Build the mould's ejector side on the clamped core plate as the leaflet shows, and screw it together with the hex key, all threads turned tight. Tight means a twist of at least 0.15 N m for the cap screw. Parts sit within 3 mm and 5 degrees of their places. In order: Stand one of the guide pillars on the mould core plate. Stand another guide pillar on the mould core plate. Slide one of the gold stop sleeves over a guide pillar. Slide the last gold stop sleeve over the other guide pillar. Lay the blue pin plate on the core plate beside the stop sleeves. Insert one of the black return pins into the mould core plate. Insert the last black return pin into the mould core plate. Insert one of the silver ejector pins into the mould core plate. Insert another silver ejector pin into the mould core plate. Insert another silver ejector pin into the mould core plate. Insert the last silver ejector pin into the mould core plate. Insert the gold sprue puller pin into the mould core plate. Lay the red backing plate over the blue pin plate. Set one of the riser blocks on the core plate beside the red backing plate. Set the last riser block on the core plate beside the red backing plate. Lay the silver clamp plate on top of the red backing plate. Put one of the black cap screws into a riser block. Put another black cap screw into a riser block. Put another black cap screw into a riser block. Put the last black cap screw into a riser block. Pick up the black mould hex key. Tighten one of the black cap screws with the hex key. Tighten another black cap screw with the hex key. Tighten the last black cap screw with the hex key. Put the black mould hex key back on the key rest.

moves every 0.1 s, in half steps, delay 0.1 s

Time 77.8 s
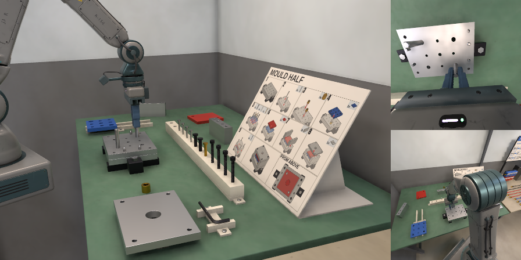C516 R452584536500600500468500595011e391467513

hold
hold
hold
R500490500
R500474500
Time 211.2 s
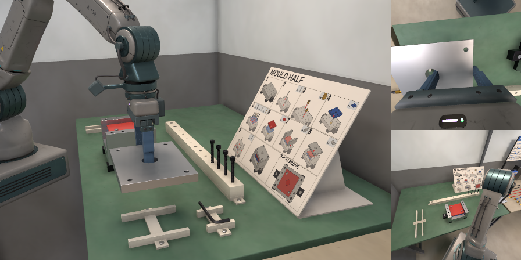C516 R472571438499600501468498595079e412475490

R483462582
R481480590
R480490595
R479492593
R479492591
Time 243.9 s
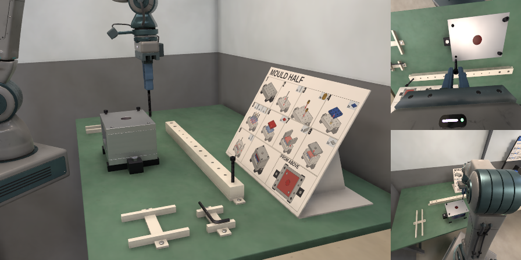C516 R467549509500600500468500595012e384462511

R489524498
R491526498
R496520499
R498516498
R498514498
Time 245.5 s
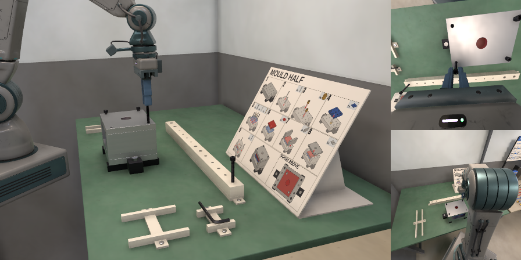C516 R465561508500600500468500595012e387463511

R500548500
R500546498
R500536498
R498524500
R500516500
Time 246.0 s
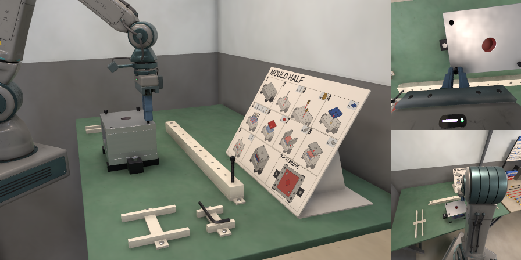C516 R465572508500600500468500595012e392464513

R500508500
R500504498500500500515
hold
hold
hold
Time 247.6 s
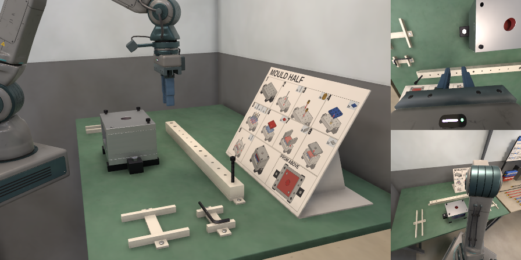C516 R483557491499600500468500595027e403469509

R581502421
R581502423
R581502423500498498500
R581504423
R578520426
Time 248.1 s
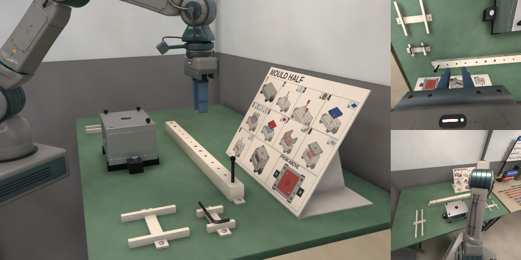C516 R504557470499600500468500595027e424483501

R571538433
R554562449
R536578468
R517570484
R505552495
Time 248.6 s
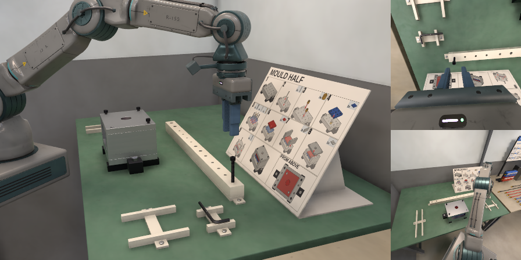C516 R520569455499600500467500595027e440503490

R500526500
hold
hold
hold
hold
R498516500
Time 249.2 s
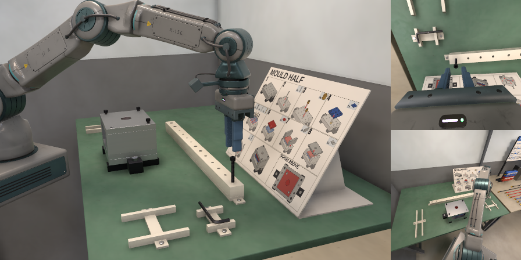C516 R521575455500600500467500595027e441505489

R498532500
R498540500
R500534500
R498520500
hold
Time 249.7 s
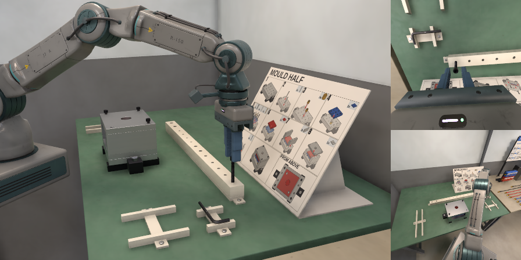C516 R520582455500600500467500595027e442506489

hold
hold
R500500500500500500473
hold
hold
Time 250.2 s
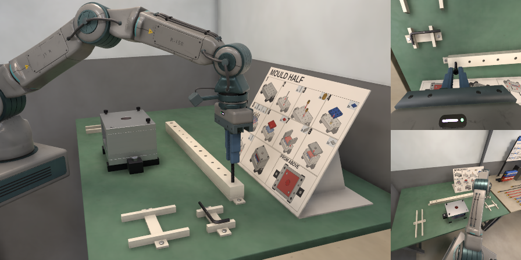C516 R520583455500600500467500595012e442506489

hold
R500490498
R500472498
R500454500
R498442502
R484434510
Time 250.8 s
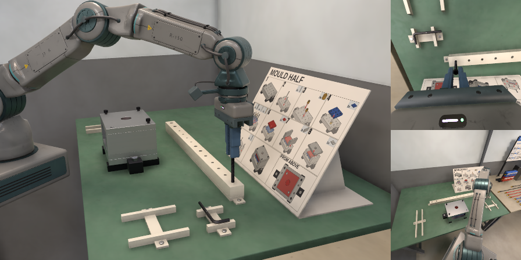C516 R520578455500600500467500595012e441505489

R460424523
R434428537
R415444549
R404462556
R400470559
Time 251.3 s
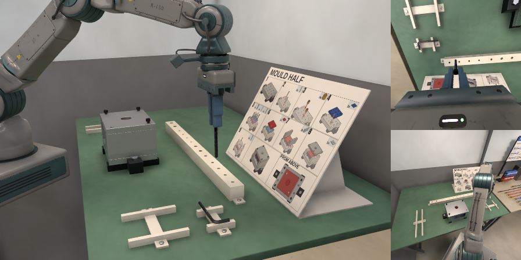C516 R508562461501600500467500595012e429488496

R400472559
R400474557
R400474557
R398474559
R400474559
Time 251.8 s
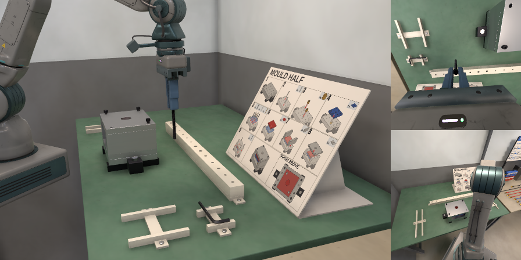C516 R483555477501600500467500595012e404469505

R400474559
R400474559
R400474559
R404478556
R411484552
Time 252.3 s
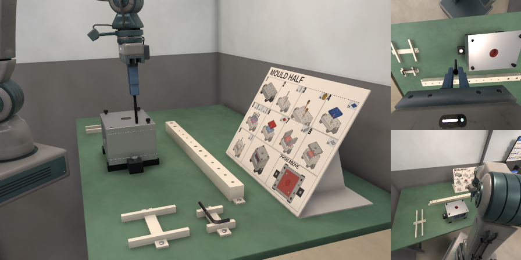C516 R457549492501600500467501594012e376460506

R431496542
R458514525
R482520512
hold
R500502500
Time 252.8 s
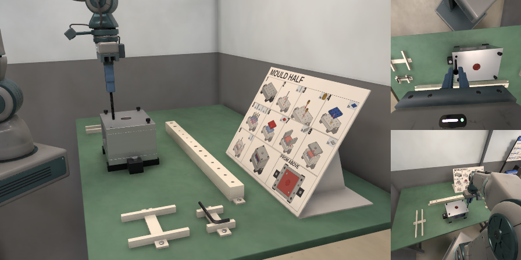C516 R442549500500600500467500594012e360459504

hold
hold
hold
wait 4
R496512499
R492522500502500502500
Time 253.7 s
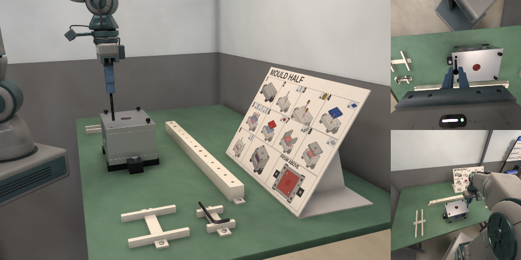C516 R442550500500600500467500594012e360459504

R492524500
R496518499
R498516498
R498516498
R498516500
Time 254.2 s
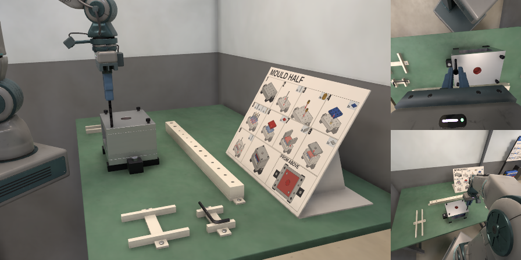C516 R440555500499600501467499594012e362459504

R500518500
R500518500
R500514500
R500508500
hold
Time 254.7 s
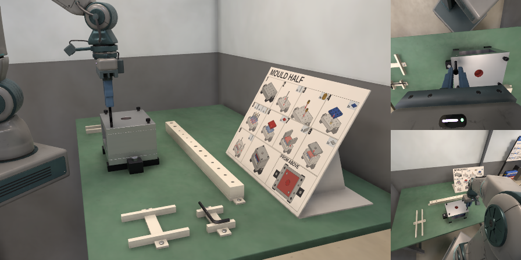C516 R440559500499600501467499594012e364459505

hold
hold
R500512500
R500528500
R500544500
R498548500
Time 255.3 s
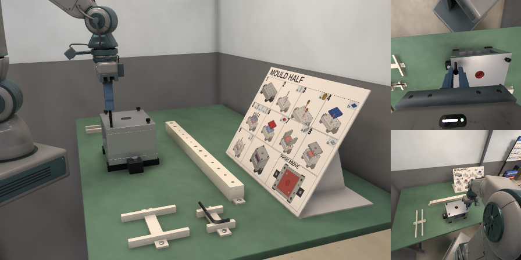C516 R440562500499600501467499594012e365459505

R500544500
R500536500
R500526498
R498516498
R500508500
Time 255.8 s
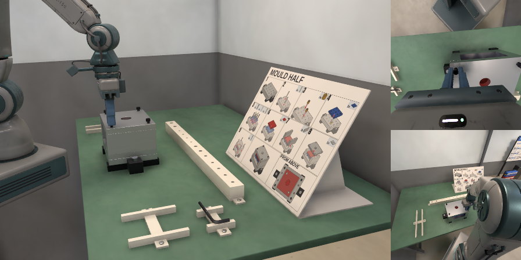C516 R440573500499600501467499594012e372460506

R502502500498500498512
hold
hold
hold
R500496500
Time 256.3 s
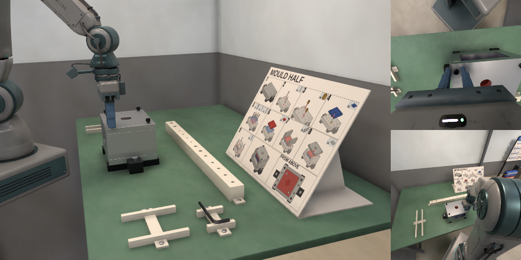C516 R440574500500600501467499594024e373460507

R500480498
R503460495500498500500
R514440481497490497500
R531430463496480493500
R548442438495466489500
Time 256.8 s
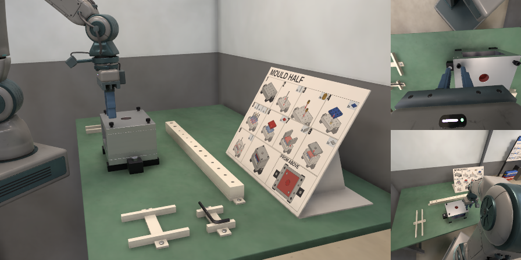C516 R442564498502600500463501593024e368459506

R563462421493456485500
R571484411490452484500
R572494408490450482500
R572498407490448482500
R574500406490448482500
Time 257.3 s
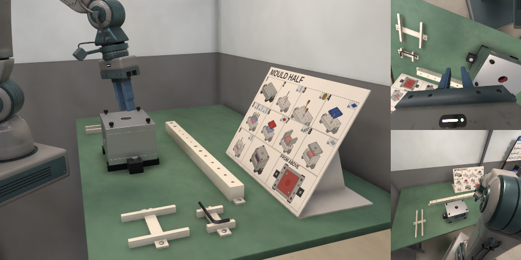C516 R458557477516599497430513570024e374460505

R574500406490450482500
R572500408491450479500
R572500408491448479500
R572500408490448482500
R573500410490450482500
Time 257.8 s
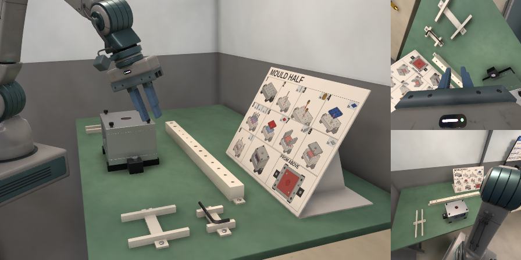C516 R477557453532595501410530531024e391464500

R571502413492450481500
R569508413492450481500
R568520418492452481500
R558548430494460483500
R545576445495468487500
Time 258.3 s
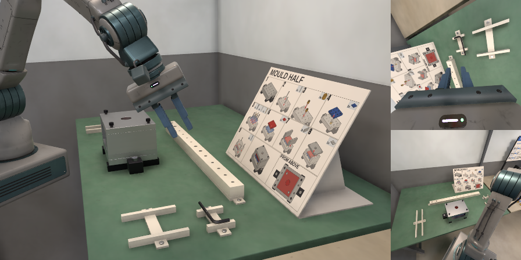C516 R494559431544589510411545488024e407474483

R531600463496478491500e533556425
R520608477499484494500e516552423
R510608488499492496500e501548422
R507600492499496496500e497544429
R504580499e497536447
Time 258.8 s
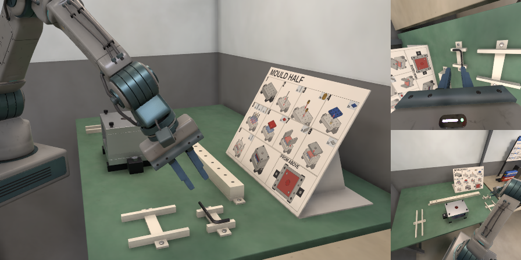C516 R500584423547587516417549473024e414488463

R500554502e499526466
R498528502
hold
hold
hold
hold
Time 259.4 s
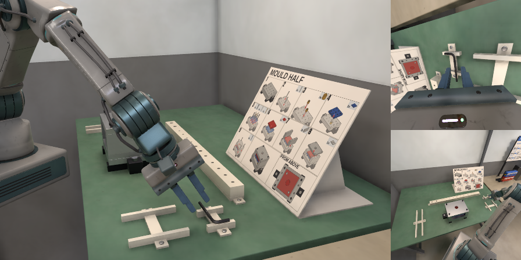C516 R501594423548587516418550472024e414494455

R507512505500500500492e502510491
R516524509e506520482
R519532510e507526478
R516528509500498500500e506524480
R514524507e507522484
R511520504500500500500e505518487
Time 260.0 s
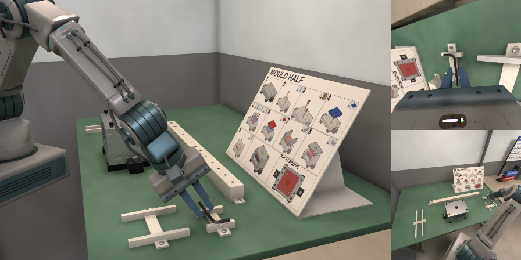C516 R504600425547587516418550472016e415498451

R507512503e502510491
R502504502500500500484
hold
hold
hold
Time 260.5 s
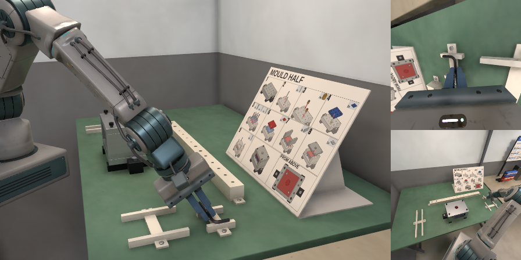C516 R506603426547587516418550472006e416501450

R498498500
R500486500e492494500
R498468502e484486500
R493448514497496503500e475470508
R484436530491492504500e473450526
R471438553481484508500e477432556
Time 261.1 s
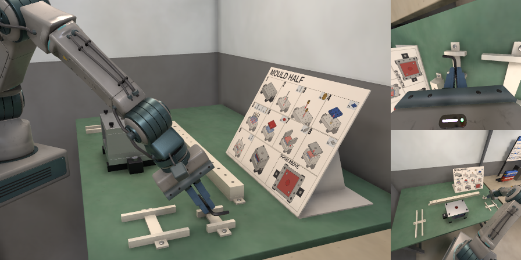C516 R505597426546587516418549470006e413498450

R457448577474476512500
R450460589468472515500
R447468594467472516500
R447474594467472516500
R447476594467470517500
